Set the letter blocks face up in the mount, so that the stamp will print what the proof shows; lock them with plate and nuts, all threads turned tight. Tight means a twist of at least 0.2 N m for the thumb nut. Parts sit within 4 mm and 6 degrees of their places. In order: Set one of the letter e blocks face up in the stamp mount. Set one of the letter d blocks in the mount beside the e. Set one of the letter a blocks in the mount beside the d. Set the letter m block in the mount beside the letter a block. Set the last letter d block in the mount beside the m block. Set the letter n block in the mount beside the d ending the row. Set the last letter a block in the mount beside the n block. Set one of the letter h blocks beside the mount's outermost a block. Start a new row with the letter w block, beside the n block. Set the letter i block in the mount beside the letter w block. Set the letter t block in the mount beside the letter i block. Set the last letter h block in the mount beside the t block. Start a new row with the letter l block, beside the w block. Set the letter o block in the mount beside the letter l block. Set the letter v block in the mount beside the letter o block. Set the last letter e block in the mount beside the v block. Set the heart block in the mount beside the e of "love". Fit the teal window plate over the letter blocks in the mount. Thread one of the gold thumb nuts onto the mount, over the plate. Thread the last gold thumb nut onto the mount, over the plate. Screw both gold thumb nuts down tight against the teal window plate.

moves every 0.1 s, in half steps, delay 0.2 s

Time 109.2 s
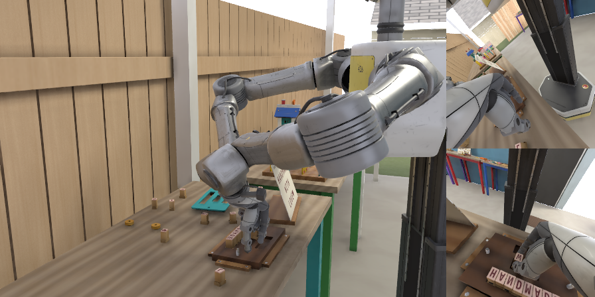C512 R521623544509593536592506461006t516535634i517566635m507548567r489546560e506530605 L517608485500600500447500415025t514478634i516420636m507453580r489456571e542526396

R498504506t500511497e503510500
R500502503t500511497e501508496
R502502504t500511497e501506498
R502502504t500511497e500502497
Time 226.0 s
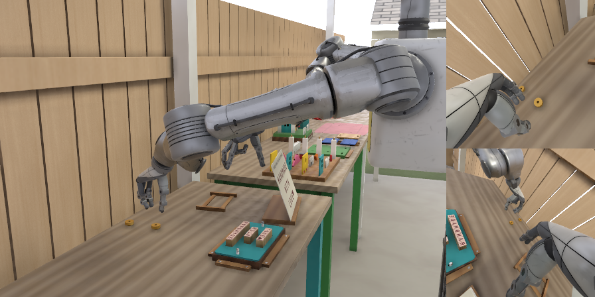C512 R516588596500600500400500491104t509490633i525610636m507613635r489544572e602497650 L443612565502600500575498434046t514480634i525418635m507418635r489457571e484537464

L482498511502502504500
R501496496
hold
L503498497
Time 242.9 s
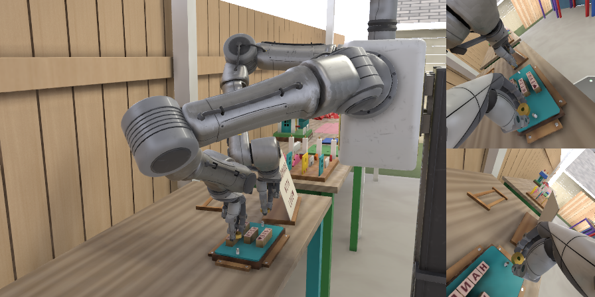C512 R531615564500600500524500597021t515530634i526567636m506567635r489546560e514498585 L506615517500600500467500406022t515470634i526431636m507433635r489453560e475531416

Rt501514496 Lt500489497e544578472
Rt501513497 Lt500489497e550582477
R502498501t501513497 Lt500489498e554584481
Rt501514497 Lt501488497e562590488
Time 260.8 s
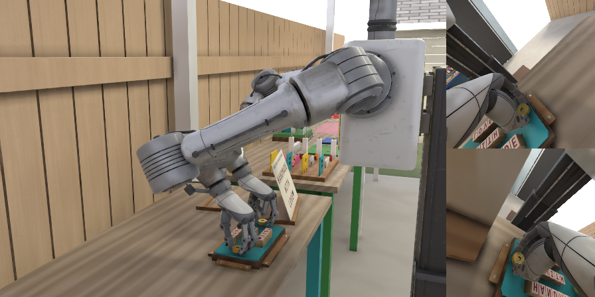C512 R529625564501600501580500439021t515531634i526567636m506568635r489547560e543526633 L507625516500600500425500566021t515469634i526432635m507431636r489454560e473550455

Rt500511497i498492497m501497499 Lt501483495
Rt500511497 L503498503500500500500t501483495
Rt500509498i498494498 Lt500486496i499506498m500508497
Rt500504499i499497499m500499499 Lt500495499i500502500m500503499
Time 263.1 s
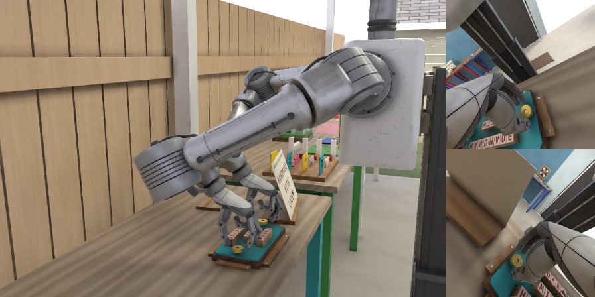C512 R529622564499600499600501501038t514523634i526578635m507578635r489544571e532522621 L508622516500600499400500507038t514476634i526422635m507422635r489456571e475552439

R503502503503376500500 L503504500502376501500
R503508503502378501500 L504510501503380500500
R502512501502400501500 L504512501504400501500
R502512501503428500500 L504512501503428503500
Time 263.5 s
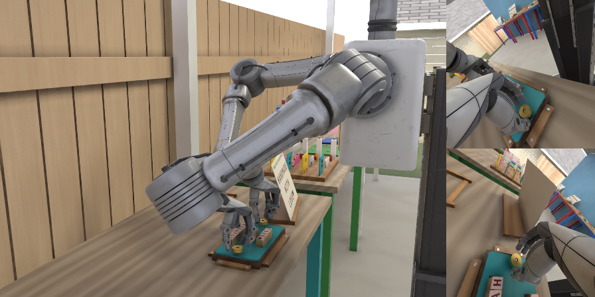C512 R529622564500600499563500578038t514523634i526578635m507578635r489544571e520516603 L508623516500600498431499428038t514476634i526422635m507422635r489456571e486557415

R502510501503460500500e487490467 L503508503503460503500
L500504503502484501500
R502500501500498500500
hold
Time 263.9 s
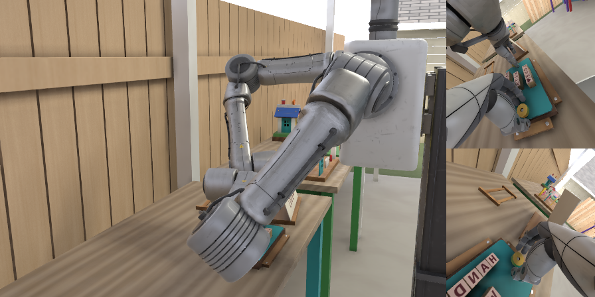C512 R529625564500600500513500599038t514523634i526578635m507578635r489544571e516513592 L508625516501600500478500402038t514476634i526422635m507422635r489456571e503570405

Rt500501500m500499500 Lt500498500i500501500m500501500
Rt501504500i500496500m500496500 Lt501495500i500504500m500504500
Lt501495500i500504500m500504500
Rt501504500i500496500m500496500 L504498501t501495500i500504500m500504500
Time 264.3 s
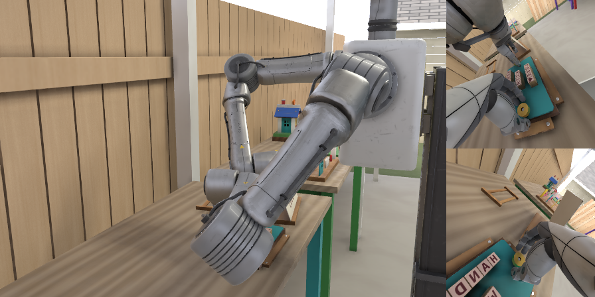C512 R529625564500600500512500599037t514524634i525577635m507577635r489544571e515513591 L508625516500600500479500402036t514475634i526423635m507423635r489456571e503571405

Rt500503500i500496500m500496500 Lt501496500i500504500m500504500
Rt500503500i500496500m500496500 Lt500499500i500504500m500504500
Rt500503500i500496500m500496500 Lt500501500i500504500m500504500
Rt500498500i500496500m500496500 Li500504500m500504500
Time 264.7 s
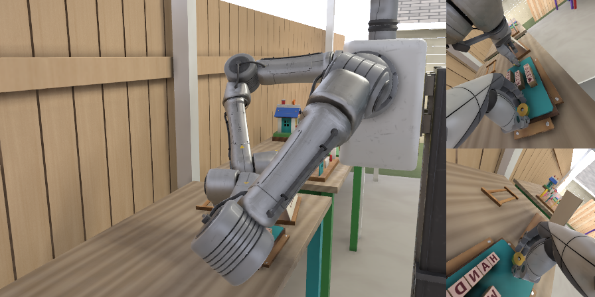C512 R529625564500600500512500599028t515528634i526572635m507572635r489544571e515513591 L508625516500600500479500402027t515471634i526428635m507427635r489456571e503571405

Ri500495500m500495500 Li500505500m500505500
Rt500506499i500498499m499499499 Lt501493498i499502499m500502499
Rt501513497i499496498m499496498r500500497 Lt501486497i499504498m500503498r500500497
Rt502519496i499494498m499494497 Lt502480495i498506498m500506497
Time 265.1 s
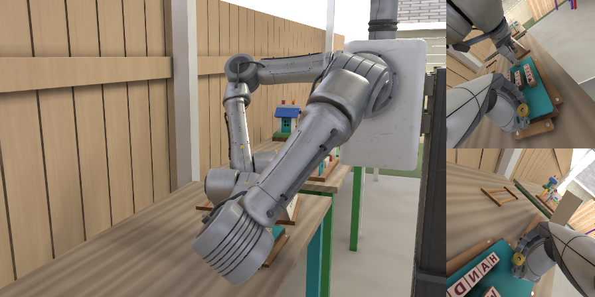C512 R529625564500600500512500599025t515527634i526568636m507568635r489544571e515513591 L508625516500600500479500402025t515472635i526432636m507432636r489456571e503571405

R503498500500502500500t501516496i499493498r500500497 L503498500500502500500t501482495i499507498r500500497
R504498501500520500500t501516496i499491497m500492497r500500497 L503498503499520502500t501483496i499509498m499508497r500500497
R503500503499544502500t501515496r500500497 L503498503499544502500t500489497i499507498m499506498r500500497
R502500501499576502500t500515496r500500497 L502500504499578502500t500489497r500500497e412430548
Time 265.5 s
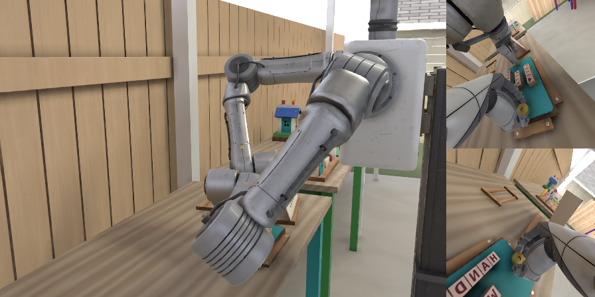C512 R529625564500600500513500599021t515531634i526569635m506568635r489544568e515513591 L508625516500600500479500402022t515469634i526431635m507431635r489456568e503571405

R502498501499604502500t500515496r500501497 L502500504500604500500t500488497m500504498r500499497
R502500501498620499500t500515496r500501497 L502498504498620499500t501486496m500505498r500499497e402428603
R502500501498624499500t500515496r500501497 L502498504498624499500t501484496i499507498r500499497
R502498501499624502500t500516496i498491498m500493498r500501498 L503498503498626499500t501483495i499508498m500506498
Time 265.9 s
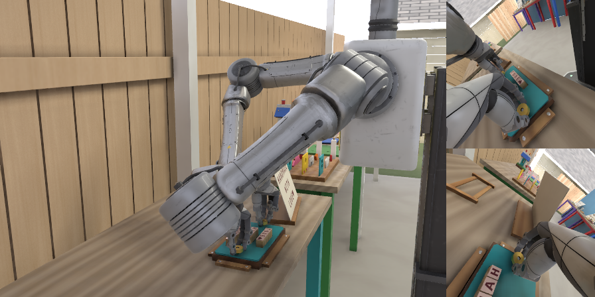C512 R529625564500600500558500581021t515531634i526568635m507567635r489544564e519518601 L508625516499600500435499424021t515470634i525432635m506433634r489456564e488558414

R503498500499624502500t500516496 L503498503498624499500t500483496i499509498r500499498
R502500501499624502500t500516496r500502499e574522594 L503498503497624500500t500484496
R502500501499622502500t500516495 L503498503497622500500t500484496r500499499
R502498501499600502500t500516495 L502498501497602500500t500484495
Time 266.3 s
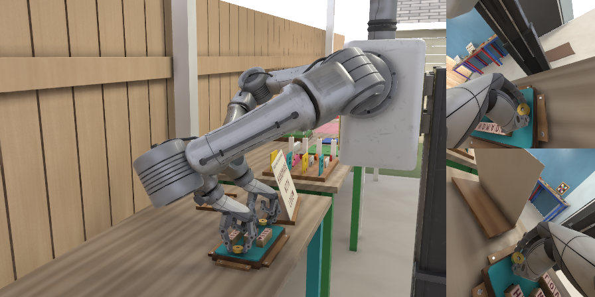C512 R529625564500600501600500495021t515531634i526568635m507567635r489546561e534526624 L508625516500600501401499513021t515469634i526431635m506433635r489454561e473550443

R502498501497572500500t500515495 L502498501497572500500t500484495
R503500500497540500500t500515496m500493497 L502498501499540502500t500484495
Rt500515496 Lt500484496
Rt500515496 Lt500485496i498510497
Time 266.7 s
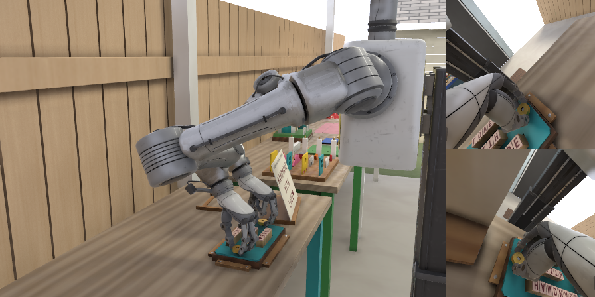C512 R529625564500600500580500440021t515531634i526568635m507567635r489547560e544527634 L508625516501600500426500567021t515468634i526431636m506432635r489454560e472548457

Rt500516495 Lt499485496
Rt500513497i499493498m500495498 Lt499490497i499507498m500504498
Rt500505499i499497499m500498499 Lt500496499i500503499m500502499
Rt500499500i500501500m500501500 Lt500501500i501500500m499500500
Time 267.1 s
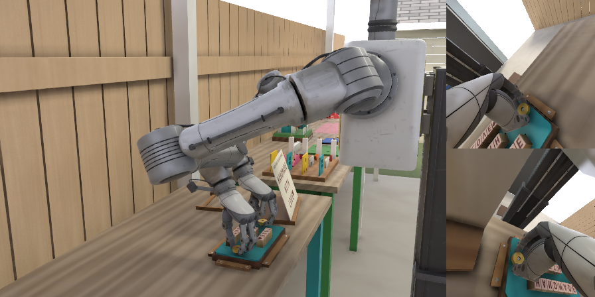C512 R529625564500600499575499434021t515530634i526568635m507567635r489547560e546528635 L508625516500600500430500572021t515469634i526431636m506432635r489454560e472548459

Li500499500m500499500
Ri500501500m500501500 Lt500501500
Rt500499500i500501500m500501500 Lt500501500i499499500m500499500
Rt500498500i500503500m500502500 Lt500503500i500498500m500498500
Rt499494500i500507500m500508500r500499503 Lt499506500i500494500m500493500r500501503
Ri500507500m500510500r500499505 Li500493499r500501506
R501498498t500497500m500506500r500499506 Li499496499r500501506
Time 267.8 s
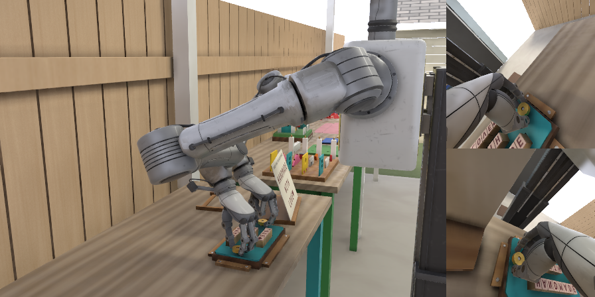C512 R529625564500600499576500434028t515527634i526572636m507571635r489547560e546528636 L508625516500600500430500572028t515472634i526427636m506429635r489454560e472548459

Rm500501500r500499506 Lr500501506
Rr500498505 Li500501500m501499500r500501505
R501496498502498501500r500498504 L501498498500498500500r500501504
R501490498502480501500 L501490498500480500500
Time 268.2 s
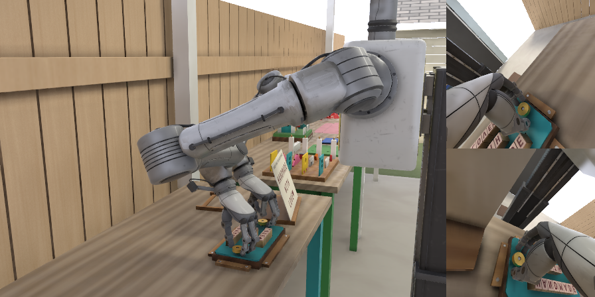C512 R529625564500600499576500434038t514523634i526578636m507578635r489545568e546528636 L508625516500600500430500572037t514476634i525422635m506423635r489456568e472548459

R501482498500456500500 L503482497500456500500
R503484497500424500500 L502484494502424501500
R501488496500394500500 L501490493502396501500
R501494496503380500500e417476406 L501496493501380498500e521508382
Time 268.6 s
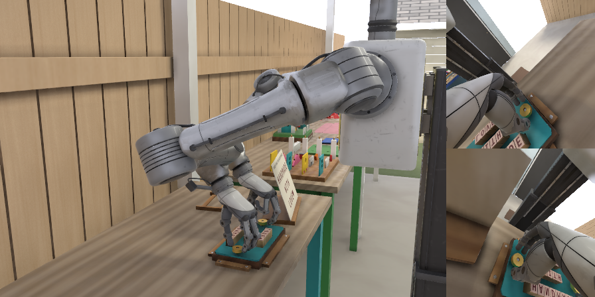C512 R529623564499600499591500459038t514523634i526578636m507578635r489543571e540525630 L508623516499600500412499548037t514476634i526423635m507422635r489456571e472548451

R501496496503376500500 L501498496501376498500
R503498497503376500500 L501498498503376500500
R504498501503374500500 L503500500502374501500
R503504503502376501500e450466408 L503504500502376501500
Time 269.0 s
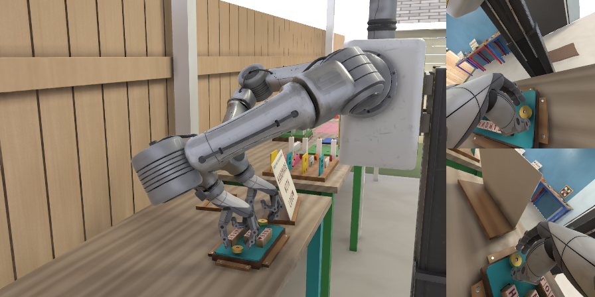C512 R529622564500600499594501533038t514523634i526578636m507578635r489543571e528521617 L508622516499600499403499475037t514476634i526423635m507422635r489456571e475549433

R503510503502378501500 L504508501504380501500e599578400
R503512500503400500500 L504512501504400501500e604590427
R503512500503428500500 L503512500504426501500
R502508501502460501500 L502508501503460503500
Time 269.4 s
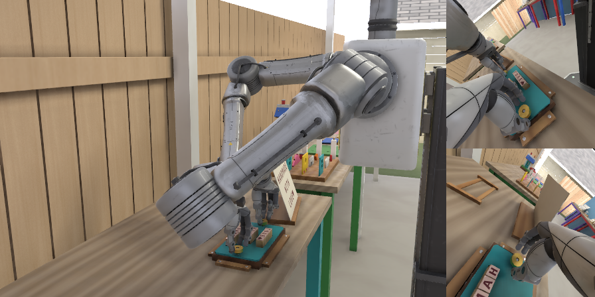C512 R529624564500600499536501593038t514523634i526578636m507578635r489543571e518515599 L508624516500600499456499410037t514476634i526423635m507422635r489456571e490559411

R502504504
L502500504500498503500
L502500501
Rt500501500i500498500m500499500 Lt500498500m500501500
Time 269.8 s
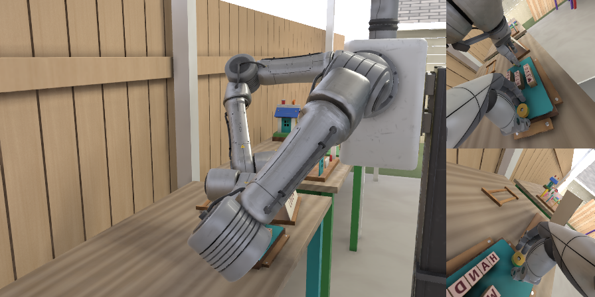C512 R529625564500600500512500599038t514523634i526578636m507578635r489543571e516513592 L508625516500600500479500402037t514476634i526423635m507422635r489456571e502569405

Rt501505500i500494500m500495500 Lt501495500i500504500m500505500
hold
Rt501504500i500494500m500495500 Lt501496500i500504500m500505500
Rt501504500i500494500m500495500 Lt501496500i500504500m500505500
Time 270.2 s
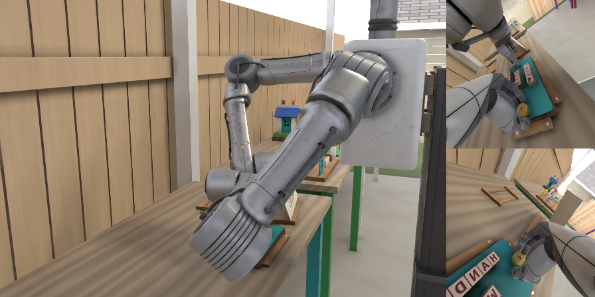C512 R529625564500600500512500599032t515526634i526574636m507575635r489543571e516514592 L508625516500600500479500402032t515473634i526425635m507425635r489456571e502569404

Ri500494500m500495500 Lt501496500i500504500m500505500
Rt500499500i499494500m500495500 Lt500499500i500504500m500502500
Rt500502499i499497499m500499499 Lt500498499i499500500
Rt501510498i499495498m500497498r500500499 Lt501491498i499503499m499504498r500500499
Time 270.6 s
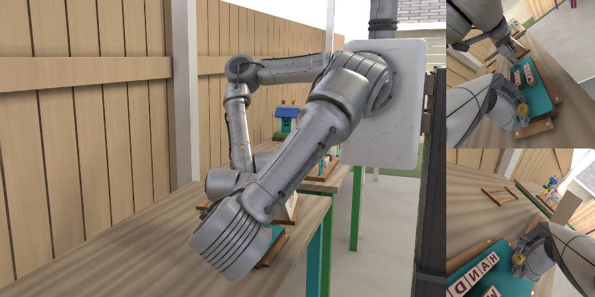C512 R529625564500600500512500599024t515528634i526568636m507569636r489543571e516514592 L508625516500600500479500402024t515470634i526429635m507430636r489456571e502569405

Rt502517496i499493497m500495497r500500497 Lt501485496i499506498m499507497r500500497
R503498500500502500500t502519495i498491497m499493497 L503498500500502500500t501483495i499507498m499508497
R503498500500520500500t501518495i498490497r500500497 L503498503500520500500t501484495i499508498m500508497r500500497
R503498503500544500500t501517495r500500497 L505498504500544500500t500489497i499505498m500506498r500500497
R503500503500578500500t501516496r500500497 L503498505497578500500t500489497m500505498r500500497
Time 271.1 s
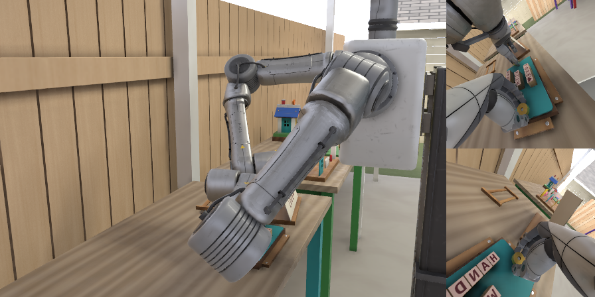C512 R529625564500600500513500599022t515530634i526568636m507568635r489544569e516514592 L508625516500600500479500402021t516468634i525429635m506431635r489456569e502569404

R503500503500604500500t501516496r500500497 L503498505497604500500t500488497r500500497e391412585
R503498503497618500500t501516496m500493498r500501497 L502498504498618499500t501485496i500506499m500505498r500499497
R503498503497624500500t501517496r500501497 L505498504500624497500t501484495m500506498r500499497
R503500503499624502500t501517496 L505496504498624499500t501483495i499507499r500499497
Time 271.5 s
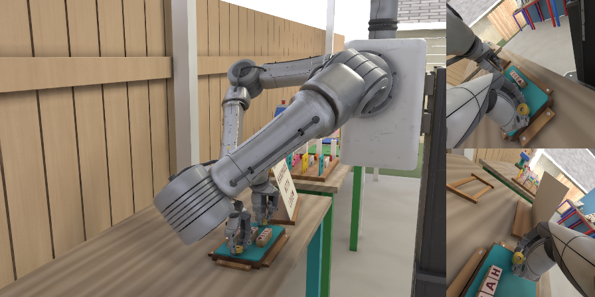C512 R529625564500600501559499581021t515530634i526568636m506568635r489544565e519519601 L508626516498600500435499424022t515469634i525430634m506432635r489456565e486556414

R504500501500622500500t501517495r500501498e562526587 L506496502497624497500t500483495
R503500500499622502500t501517495 L506498502496626499500t500484495r500499498
R502500501499620502500t501517495r500501499 L505498504497622500500t500484495r499498499
R503498503499600502500t500516495r500501499 L503498503497600500500t500484495i499508498
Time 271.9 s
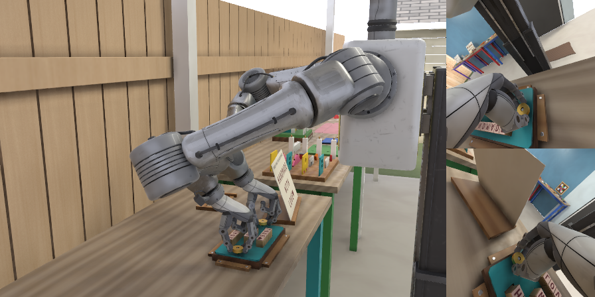C512 R529625564500600501600500506021t515530634i526567636m506568635r489545562e531525619 L508625516499600501400499502021t516468634i526430635m506432635r489455561e473547438

R502498501499572502500t500516495 L504498501497572500500t500484496
R503500500499538502500t500516495m500492497 L503498500499540502500t500485496
R501500498499514502500t500516496 L503498500499516502500t500484496
R501498498499502502500t500516496 Lt500484496
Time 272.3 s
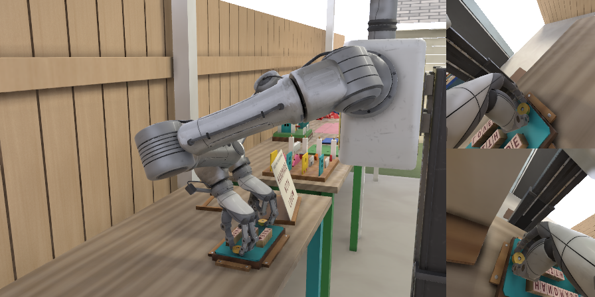C512 R529625564501600501580500439021t515531634i526568636m506569635r489546560e544528634 L508625516500600500425500567021t516468634i526430635m506432635r488453560e471545458

Rt500513496i499492497m500493497 Lt500484495
Rt500512497i499493498m500494498 Lt500487496i499507498m500505498
Rt500505499i499497499m500498499 Lt500495498i499503499m500502499
Rt500499500i499500500m499500500 Lt500501500i500499500m500499500
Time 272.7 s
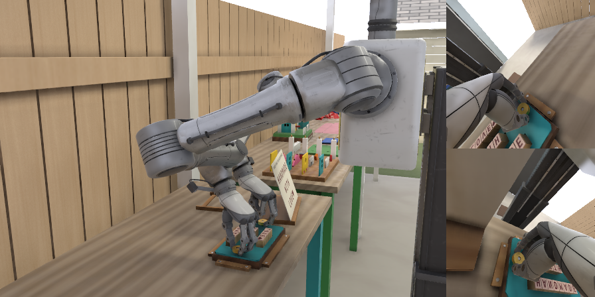C512 R529625564500600500575500434022t515530634i526567636m507569635r489546560e546528636 L508625516500600499430500572021t516467634i526429635m506432635r488453560e471545460

Ri500501500m500501500
Lt500501500m500499500
Rt500499500i500501500m500501500 Li500499500m500499500
Rt500498500i500503500m500503500 Lt500502500i500497500m500497500
Rt499494500i499508500m500507500r500499503 Lt499506500i500494500m500494500r500501503
Ri500508500r500499506 Lt499506500m500494500r500501505
Rt500497500i500505500r500499506 Li500498500m500495500r500501506
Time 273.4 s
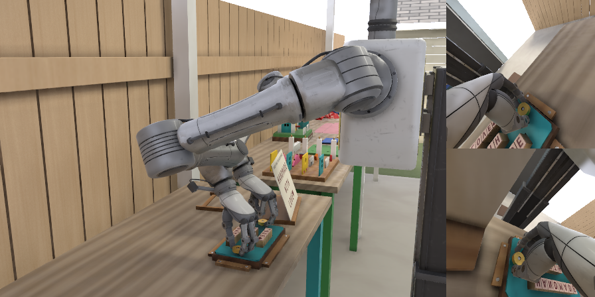C512 R529625564500600500576500435028t515527634i526571636m507573636r489546560e546528636 L508625516500600499430500572027t515471634i526426636m506428635r488453560e471545460

Rr500499506 Lr501501506
Rr500499505 Lr501501505
R503498500500498500500r500499504 L501498498500498500500r500502504
R501492498500480500500 L501490498500480500500
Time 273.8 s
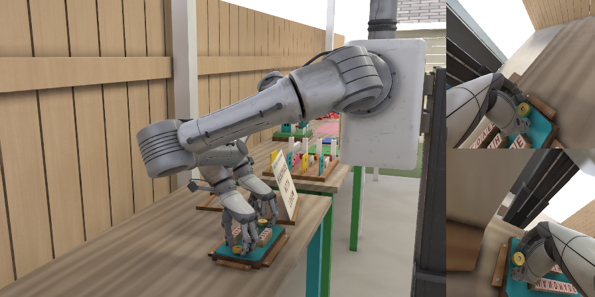C512 R529625564500600500576500435038t514523634i526578636m507578636r489544568e546528636 L508625516500600499430500572037t514476634i526422636m506422635r489455568e471545460

R501482498500456500500 L503482497502456501500r500501501
R501482496502424501500 L501484496502424501500
R501488493502396501500 L501490493503396500500
R501494493501380498500e416474408 L501496493501380498500
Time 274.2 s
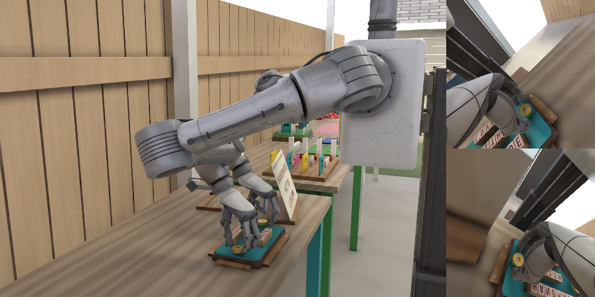C512 R529623565500600499588500452038t514523634i526578636m507578636r489544571e543527633 L508623517499600500417499556037t514476634i526422636m506422635r489457571e471545456

R501496496501374498500 L500498494501376498500
R503498497503374500500 L500498497503376500500
R503498500502376501500 L503500500502376501500
R504502501502376501500 L504504501502374501500
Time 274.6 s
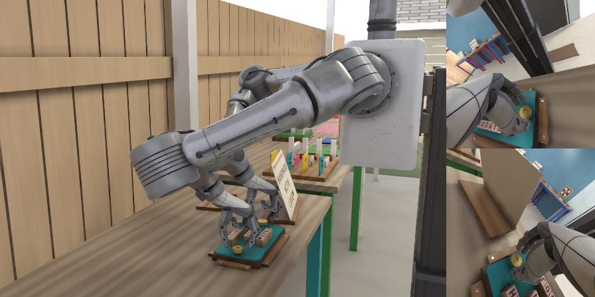C512 R529622564500600499594500534038t514523634i526578636m507578636r489544571e528522617 L508623516500600499403499475037t514476634i526422636m506422635r489457571e474547434

R504508501503380500500 L504508501504378501500
R503512500503400500500 L503510500504400501500
R500512500502428501500 L503512500504428501500
R500510503502460501500 L502510504503460503500
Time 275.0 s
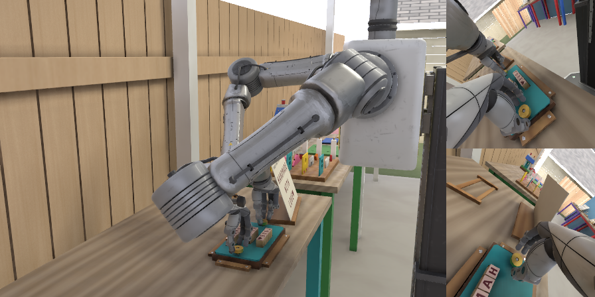C512 R529624564500600500530500595038t514523634i526578636m507578636r489544571e517515597 L508624515501600499462499407037t514476634i526422636m506422635r489457571e493560408

R503504503 L502506504500484503500
hold
R503498500500500500500
Rt500501500i500497500m500498500 Lt500499500i499502500m500501500
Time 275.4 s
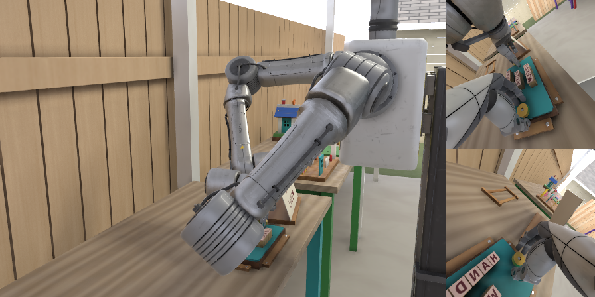C512 R529625564500600500512500599038t514523634i526578636m507578636r489544571e516515593 L508625516500600499480500402037t514476634i526422636m506422635r489457571e499567405

Rt501505500i500493500m500495500 Lt501496500i499506500m500504500
Rm500494500 L503498500i500506500m500504500
R503500503t501504500i500493499m500494499 Lt501496500i500506500m500505500
Rt501504500i500493499m500494499 Lt500497500i500506500m500504500
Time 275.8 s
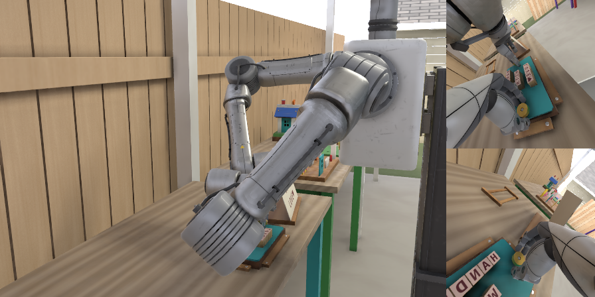C512 R529625564500600500512500599031t515526634i526573636m507574636r489544571e516515593 L508625516500600500479500402032t515474634i525426636m506425635r489457571e500567405

Ri500494500m500495500 Lt500497500i500503499m500504500
Rt500499500i499500500m500501500 Lt500497500i500500499m500504500
Rt500506499i499498499m500498499r500500499 L503498500t500501500m500505500
Rt501513497i499495498m500495498r500500497 Lt500498500i499503500m500501500
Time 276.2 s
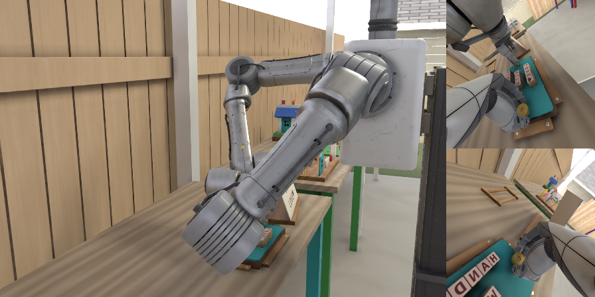C512 R529625564500600500512500599024t515529634i526568636m507569636r489544571e516515593 L508625516500600500479500402025t515471634i526430636m506430635r489457571e500567405

Rt501517495i499491497m500492497 Lt501492498i499506499m500503498r500500498
Rt501515496r500500497 Lt501485496i499508498m500506497r500500497
Rt501516496i498490498m499491497r500500497 Lt501489497i499506498r500500497
R503498500500502500500t501516496r500500497 L503498500500502500500t500489497i499506498m500505498r500500497
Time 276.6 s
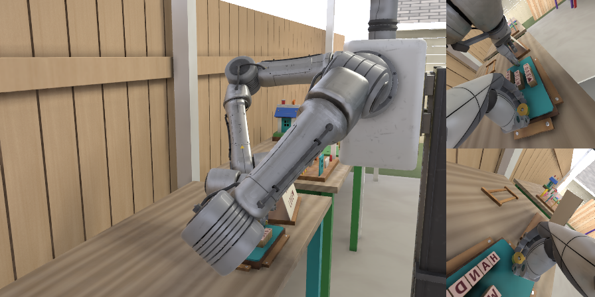C512 R529625564500600500512500599021t515531634i526568635m507570635r489544568e516515593 L508625516500600500479500402023t515469634i526431635m506430635r489457570e500567405

R503498500500520500500t501516496r500500497e503504508 L503498503500520500500t500489497r500500497
R504500501500544500500t501516496i498491497r500501497 L503498503500544500500t500489497i499507498r500500497
R503500503497578500500t501515495r500501497 L503498503500578500500t500488497r500499497e413422554
R505500504497604500500t501515495r500501497 L503500503500606500500t501486497m500506498r500499497
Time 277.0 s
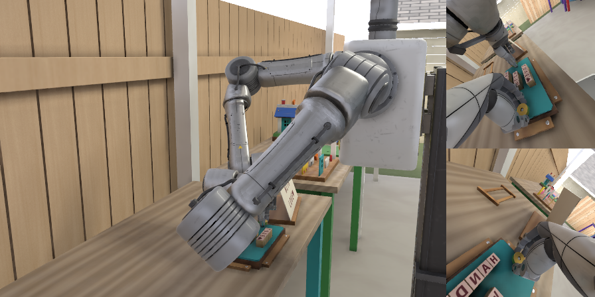C512 R529625564500600501521499598021t515532634i526568636m506569635r489544564e516515593 L508625516500600500470500405022t515469634i526431635m506431635r489457566e498565406

R506500502500620500500t501515495r500501498 L503498503500620500500t501485496i499508498m500507498r500499497e405422611
R504500501500622500500t501516496i499491497 L503498503498624499500t501484496
R503498500499622502500t501517495r499502499 L503498503498624499500t501485496r500499498
R503498500499622502500t501517495e565528589 L503498503498626499500t501485496
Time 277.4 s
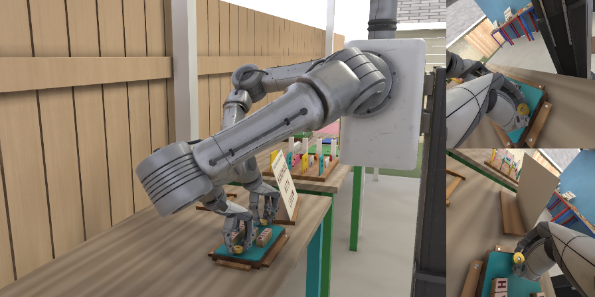C512 R529625564500600501588499548021t515530634i526567635m506568635r489546561e525523610 L508626516499600501409499459021t515469634i526432635m506431635r489455562e477547426

R503500500497624500500t500517495 L504498501497626500500t501485496r500498499
R504500501497620500500t500516495 L504498501497622500500t501485496
R503498503499598502500t500516495 L503498503496600502500t501485496
R503498500499570502500t500516496 L503498503496572502500t501484496
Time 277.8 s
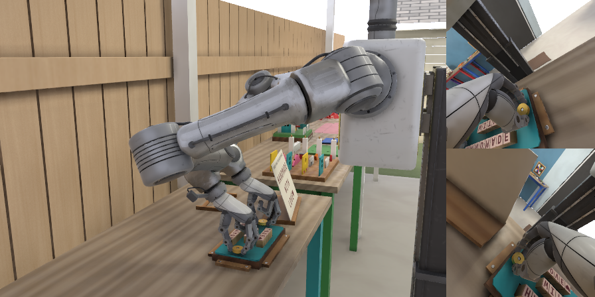C512 R529625564501600500596499473021t515531634i526567635m506569635r488547560e535527624 L508626516500600502406499534021t515469634i526432635m506431635r489454560e471544445

R503498500499538502500t500516496 L503498500499542502500t501485495
R503498500499514502500t500516496 Lt500485495
Rt500516496 Lt500485495
Rt500516496 Lt500485496
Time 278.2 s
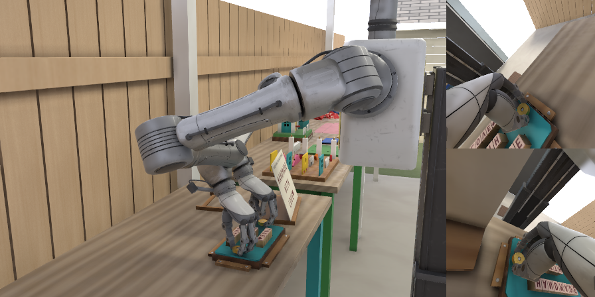C512 R529625564501600500575499434021t515531634i526567635m506569635r488547560e547530636 L508626516500600500430500572021t515469634i526431635m506431635r489453560e470543460

Rt500513496i499493498m500493497 Lt500488497i498507498m500505498
Rt500505499i499498499m500497499 Lt500495499i499503499m500502499
Rt500499500i500501500m500501500 Lt500501500i500499500m500499500
hold
Ri500501500m500501500 Li500499500m500499500
Rt500499500m500501500 Lt500501500
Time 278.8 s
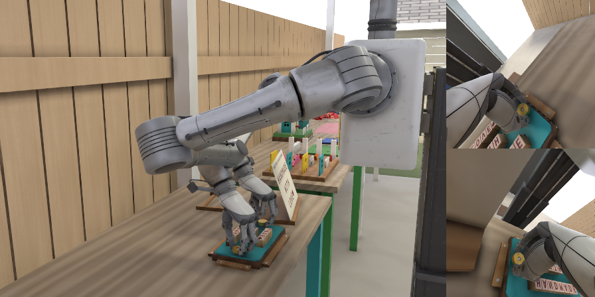C512 R529625564500600500576500434024t515529634i526569635m506571635r488547560e547530636 L508626516500600500430500572025t515470634i526429635m506429635r489453560e470543461

Rt500498500i500502500m500502500 Lt500502500i500498500m500497500
Rt499494500i500507500m500507500r500499503 Lt499507500i500493500m500493500r500501503
Ri500508500r501497506 Lt499506500i499492500r500501505
Rt500497500r501497507 Lt499503500i499495500r500501506
Rm501501500r500498507 Li500499500r500501506
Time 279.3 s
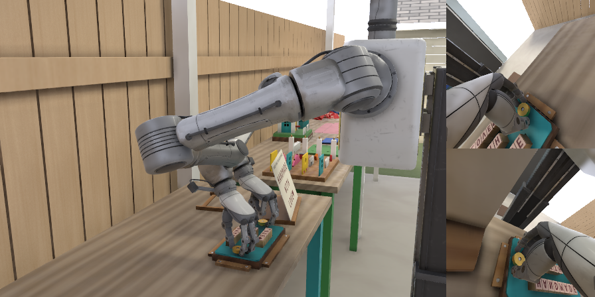C512 R529625564500600500576500434033t514525634i526573635m506575636r489546562e547530636 L508625516500600500430499572034t514475634i526424636m506424635r489454562e470543461

Li500501500r500501505
R501498498500498500500r500500503 L501498498500498500500r500502504
R501490498500480500500e479490484 L501490498500480500500
R501482498500456500500 L501482498500456500500
